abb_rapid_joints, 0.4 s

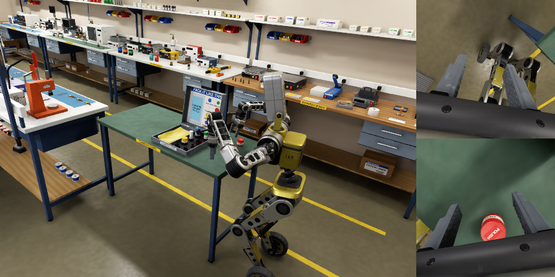R joints 101 75 -93 124 95 -78 1, 389 -260 109, 20 20 -96, 74 -67 2, 69. L joints 145 79 -109 120 118 -115 61, 291 339 251, 0 0 -100, 26 -97 0, 51. Torso joints 315. Base. Camera -232 1607 1019, 36 -82 -44, -90 -42 5
T_ROB_R: MoveAbsJ [100.8,75.0,-93.4,124.0,95.0,-78.2,1.2], vmax, fine, tool0;
T_ROB_R: g_MoveTo 69.4;
T_ROB_L: MoveAbsJ [145.2,78.6,-108.5,119.7,118.3,-115.4,60.8], vmax, fine, tool0;
T_ROB_L: g_MoveTo 50.5;
Set_torso [315.2];
Set_base [0.0,0.0,0.0];

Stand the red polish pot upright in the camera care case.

T_ROB_R: MoveAbsJ [100.3,85.9,-92.2,126.7,98.7,-84.0,-16.0], vmax, fine, tool0;
